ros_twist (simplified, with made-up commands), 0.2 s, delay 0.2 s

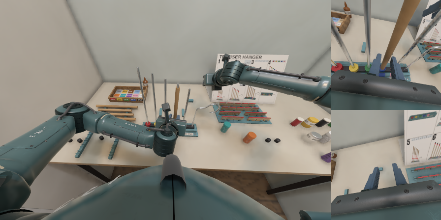R 627 -199 967, 74 3 -67, 4 -100 0, 35. L 444 -21 900, 87 -16 -47, -18 -98 2, 25. Base. Head 3 46. Camera 110 4 1288, 70 3 -72, 5 -100 0

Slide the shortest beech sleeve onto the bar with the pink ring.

right_twist: {linear: {x: 0.000, y: 0.000, z: 0.000}, angular: {x: 0.00, y: 0.00, z: 0.00}}
right_gripper: {position: 0.035}
left_twist: {linear: {x: -0.040, y: 0.119, z: 0.073}, angular: {x: -0.35, y: 0.41, z: 0.41}}
left_gripper: {position: 0.025}
cmd_vel: {linear: {x: 0.000, y: 0.000}, angular: {z: 0.00}}
head: {pan: 0.00, tilt: 0.00}
